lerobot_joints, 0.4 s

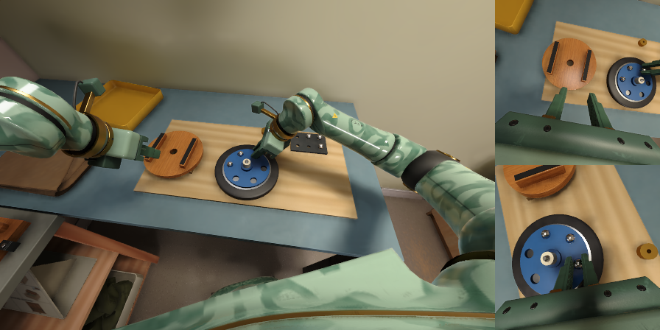R joints 53 41 -52 110 -143 89 -34, 503 -127 56, 23 43 -88, 88 -47 0, 17. L joints 132 46 -126 132 87 -61 -97, 471 153 175, 44 -21 -87, -43 -90 0, 39. Torso joints 276. Camera 161 -17 500, 55 -13 -82, -23 -97 0
{"right_j1.pos": 53.2, "right_j2.pos": 41.1, "right_j3.pos": -51.7, "right_j4.pos": 110.5, "right_j5.pos": -143.3, "right_j6.pos": 89.3, "right_j7.pos": -34.4, "right_grip.pos": 15, "left_j1.pos": 131.6, "left_j2.pos": 46.2, "left_j3.pos": -125.5, "left_j4.pos": 131.6, "left_j5.pos": 86.7, "left_j6.pos": -61.1, "left_j7.pos": -97.1, "left_grip.pos": 36, "t1.pos": 276.5}

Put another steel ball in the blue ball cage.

{"right_j1.pos": 52.9, "right_j2.pos": 41.0, "right_j3.pos": -51.8, "right_j4.pos": 110.3, "right_j5.pos": -143.4, "right_j6.pos": 89.0, "right_j7.pos": -34.4, "right_grip.pos": 29, "left_j1.pos": 131.6, "left_j2.pos": 46.2, "left_j3.pos": -125.5, "left_j4.pos": 131.5, "left_j5.pos": 86.7, "left_j6.pos": -61.1, "left_j7.pos": -97.1, "left_grip.pos": 36, "t1.pos": 276.5}
